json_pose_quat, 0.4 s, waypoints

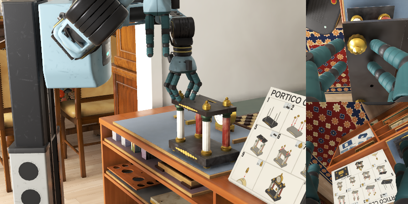R 269 -232 424, 0 0 -100, 0 100 0, 112, tips 19 -66 131, 19 66 131, -19 66 131, -19 -66 131. L 344 147 209, 0 0 -100, 90 45 0, 33, tips 18 25 131, 19 -24 131, -19 -24 131, -19 24 131. Base. Camera 276 -1463 603, -2 97 -25, 100 1 -2
{"right": {"position": [0.269, -0.232, 0.424], "rotation": [0.001, 0.000, -1.000, 0.000], "gripper": 0.112, "thumb": [0.019, -0.066, 0.131], "index": [0.019, 0.066, 0.131], "middle": [-0.019, 0.066, 0.131], "ring": [-0.019, -0.066, 0.131]}, "left": {"position": [0.344, 0.147, 0.209], "rotation": [0.000, 0.527, 0.850, 0.000], "gripper": 0.033, "thumb": [0.018, 0.025, 0.131], "index": [0.019, -0.024, 0.131], "middle": [-0.019, -0.024, 0.131], "ring": [-0.019, 0.024, 0.131]}, "base": [0.000, 0.000, 0.000]}

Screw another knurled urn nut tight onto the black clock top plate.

{"right": {"position": [0.268, -0.232, 0.424]}, "left": {"position": [0.354, 0.160, 0.209], "rotation": [0.000, 0.080, 0.997, 0.000], "index": [0.019, -0.025, 0.131], "middle": [-0.019, -0.023, 0.131], "ring": [-0.019, 0.023, 0.131]}}
